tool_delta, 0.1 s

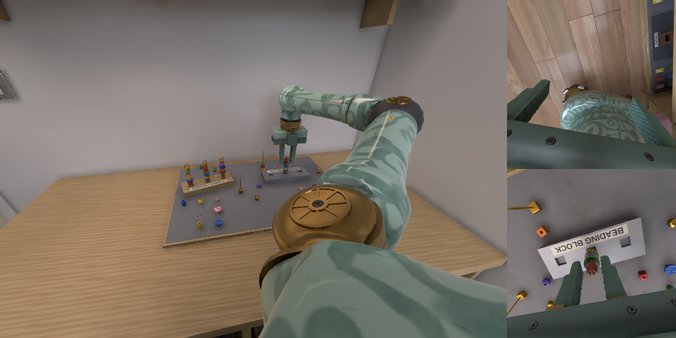R 120 344 621, 0 100 1, 99 0 12, 26. L -301 704 -154, 0 100 0, 28 0 96, 110. Base. Head -74 32. Camera 1285, 0 53 85, 100 0 0

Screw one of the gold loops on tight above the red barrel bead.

R500502493500500497500 L500500500 B500500500 E501500
